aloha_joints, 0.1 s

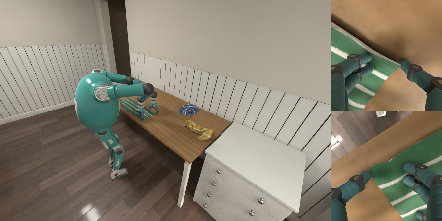R joints 98 53 -116 123 75 -49 14, 331 -150 818, 1 4 -100, 21 98 5, 51, tips 0 -35 145, 12 34 147, -12 34 146. L joints 95 -3 -96 38 -77 73 12, 477 -121 817, -3 2 -100, 69 -73 -4, 45, tips 0 31 145, 12 -31 147, -12 -31 146. Torso joints 487. Base. Camera -93 -1304 1666, 45 72 -52, 86 -50 5
[1.652, -0.046, -1.674, 0.671, -1.348, 1.268, 0.202, 0.36, 0.000, 0.031, 0.145, 0.012, -0.031, 0.147, -0.012, -0.031, 0.146, 1.711, 0.931, -2.021, 2.153, 1.307, -0.858, 0.251, 0.41, 0.000, -0.035, 0.145, 0.012, 0.034, 0.147, -0.012, 0.034, 0.146, 0.487, 0.000, 0.000, 0.000]

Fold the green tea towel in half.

[1.645, -0.054, -1.673, 0.649, -1.345, 1.272, 0.186, 0.36, 0.000, 0.032, 0.145, 0.012, -0.031, 0.147, -0.012, -0.031, 0.147, 1.707, 0.932, -2.022, 2.150, 1.302, -0.853, 0.250, 0.40, 0.000, -0.035, 0.145, 0.012, 0.034, 0.147, -0.012, 0.034, 0.146, 0.486, 0.000, 0.000, 0.000]
